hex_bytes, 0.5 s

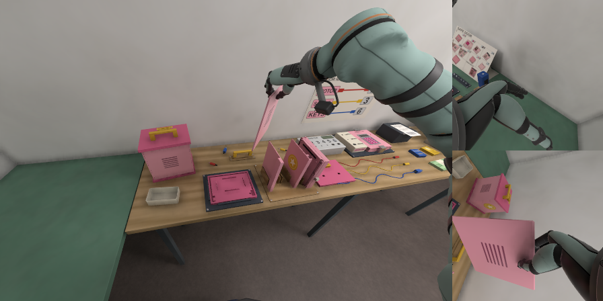R 143 158 412, 17 76 62, -89 -15 43, 0, tips 13 34 105, 20 46 105, 6 46 105. L -482 118 111, -59 50 63, 55 -33 77, 81, tips 13 10 103, 18 -89 104, 3 -89 105. Base. Head -10 32. Camera 529, 2 66 75, 100 -3 0

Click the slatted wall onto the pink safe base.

9EE9FC8AFB32760AE0FFF8008008008008008008008008008027FA806800800800000800800800800800800800800800800800800800800
